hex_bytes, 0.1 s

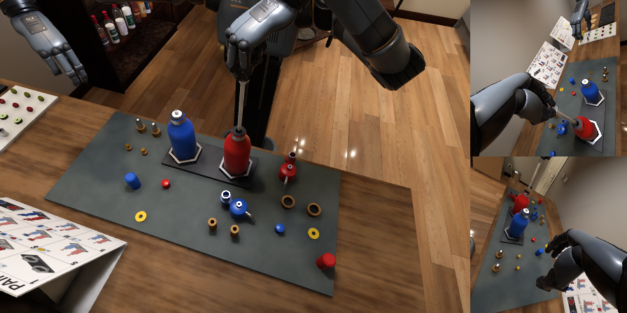R -399 397 513, 0 100 0, 68 0 -73, 54, tips 17 11 124, 27 82 125, 6 82 125, -13 41 66. L 30 297 408, -2 100 1, 87 2 49, 1, tips 17 -37 124, 24 -54 125, 6 -54 125, -13 -42 59. Base. Camera 704, 3 83 55, 100 -4 0

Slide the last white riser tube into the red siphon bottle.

8008008008008008006E98008008008008008008008008008008008008097FF81D800800800FFF800800800800800800800800800800800800800800800
